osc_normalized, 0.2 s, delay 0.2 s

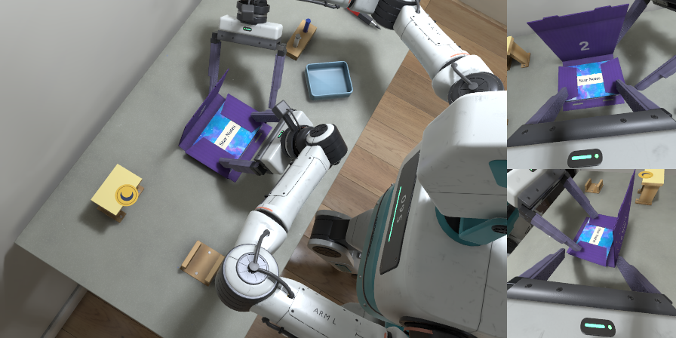R 474 -241 843, -15 70 -70, 98 1 -20, 128. L 444 -144 834, 62 -16 -77, -26 -97 0, 120. Base. Camera 380 318 1940, 2 -34 -94, -95 -29 9

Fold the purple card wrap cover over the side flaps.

[-0.059, 0.015, 0.020, 0.000, 0.000, 0.000, -1.00, 0.000, 0.000, 0.000, 0.000, 0.000, 0.000, -0.87, 0.000, 0.000, 0.000]
